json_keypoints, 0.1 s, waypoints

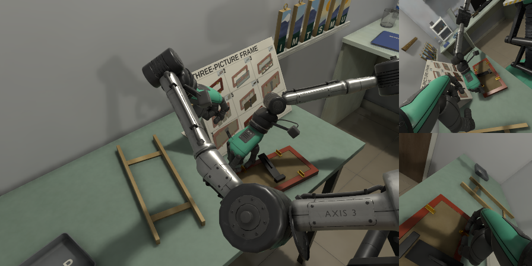R 483 11 16, 0 1 -100, 29 96 1, 6, tips 17 32 106, 18 62 108, 6 43 74, -10 40 65, -22 39 59. L 522 134 233, 1 0 -100, 18 98 0, 22, tips 16 -21 106, 17 -72 108, 7 -43 74, -10 -40 66, -22 -39 59. Base. Camera 134 622 743, 49 -58 -64, -76 -65 0
{"right": {"points": [483.7, 10.0, 136.1, 479.8, -1.0, 16.0, 487.1, 23.6, 16.3], "thumb": [17.2, 32.0, 105.9], "index": [17.9, 62.0, 107.6], "middle": [6.5, 43.4, 73.7], "ring": [-9.7, 39.6, 64.8], "little": [-21.7, 38.9, 59.5]}, "left": {"points": [521.0, 134.2, 352.7, 525.5, 154.6, 232.7, 517.9, 113.2, 232.8], "thumb": [16.3, -20.8, 106.1], "index": [16.5, -72.3, 108.1], "middle": [6.5, -43.4, 74.1], "ring": [-10.0, -40.4, 65.7], "little": [-21.6, -39.3, 59.2]}, "base": [0.0, 0.0, 0.000]}

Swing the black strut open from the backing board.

{"right": {"points": [483.1, 10.5, 136.5, 478.9, -0.7, 16.4, 486.6, 24.4, 16.7], "thumb": [17.6, 31.2, 105.8], "index": [17.9, 62.2, 107.6], "middle": [6.5, 43.5, 73.7], "ring": [-9.8, 39.5, 65.8], "little": [-21.5, 39.0, 59.9]}, "left": {"points": [522.0, 134.8, 352.7, 526.4, 155.4, 232.7, 518.8, 113.7, 232.8], "thumb": [16.2, -20.7, 106.1], "index": [17.3, -72.3, 108.1], "middle": [6.6, -44.1, 73.5], "ring": [-10.1, -40.5, 65.7], "little": [-21.1, -39.3, 58.8]}, "base": [-0.5, -0.4, 0.000]}
